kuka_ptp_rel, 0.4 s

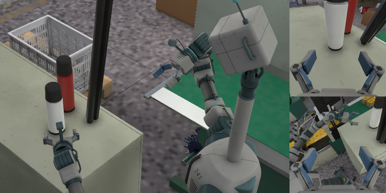R joints 114 64 -37 123 -64 86 50, 290 -193 331, 62 63 -48, 59 -77 -25, 96. L joints 82 24 -66 80 -81 37 -20, 646 -63 99, 41 -87 -28, -90 -43 0, 96. Torso joints 498. Base. Camera 94 1214 1417, 14 -76 -63, -98 -21 4

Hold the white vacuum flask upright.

R: PTP_REL {A1 0.11, A2 -0.16, A3 -0.06, A4 0.04, A5 -0.07, A6 0.03, A7 0.16}
L: PTP_REL {A1 -1.23, A2 -2.31, A3 0.37, A4 -2.87, A5 0.86, A6 -0.75, A7 -3.10}
